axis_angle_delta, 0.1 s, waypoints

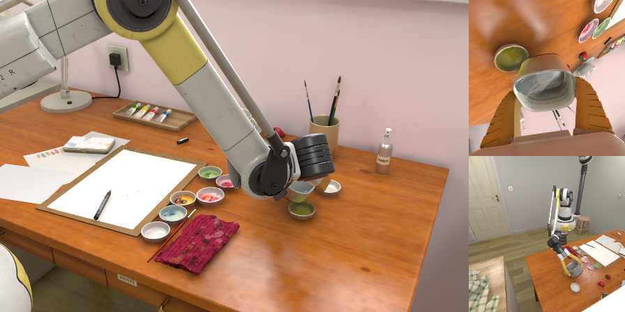R 766 -100 80, 60 55 -58, -37 83 41, 93. Camera -2 -687 635, 61 63 -47, 72 -69 0

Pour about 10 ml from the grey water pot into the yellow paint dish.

position: -0.2 -0.2 0.3; rotation: 0.96 -0.29 0.04 1.0; gripper: 8.4
